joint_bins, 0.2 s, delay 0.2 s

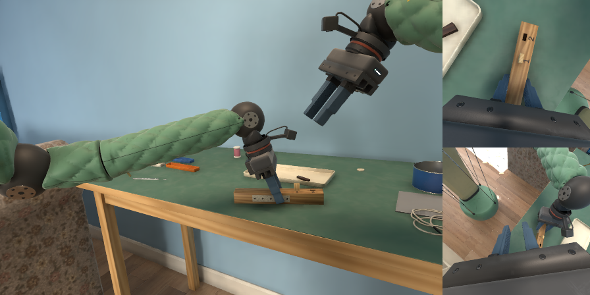R joints 46 41 -47 102 -82 93 -92, 711 -152 239, -32 54 -77, 66 72 23, 26. L joints 37 17 -49 86 46 -81 156, 806 -29 18, 12 -32 -94, -93 -36 0, 30. Torso joints 822. Camera 165 -311 328, 80 55 -24, 55 -83 -9

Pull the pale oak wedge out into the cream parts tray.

126 126 130 124 131 124 132 60 130 130 127 131 130 126 130 0 128
